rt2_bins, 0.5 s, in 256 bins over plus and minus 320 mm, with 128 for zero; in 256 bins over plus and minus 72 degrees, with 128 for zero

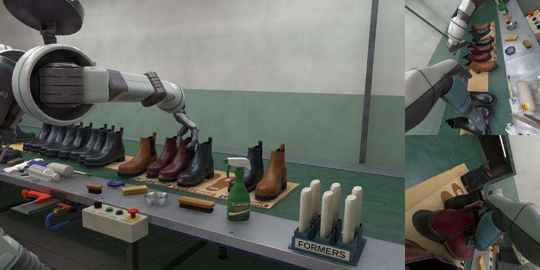R 824 66 901, -48 -11 -87, 22 -97 0, 41, tips 23 25 153, 30 89 155, 6 85 154. L 430 555 1109, 21 17 -96, -67 74 -1, 119, tips 21 14 152, 30 -130 154, 6 -130 154. Base. Camera -403 -1236 1253, 71 68 -16, 69 -72 1

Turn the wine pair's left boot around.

0 128 128 125 128 128 128 199 128 128 128 128 128 128 128 128 128 128 128 128 128 128 128 0 128 128 128 128 128 128 128 128 128 128 128 128
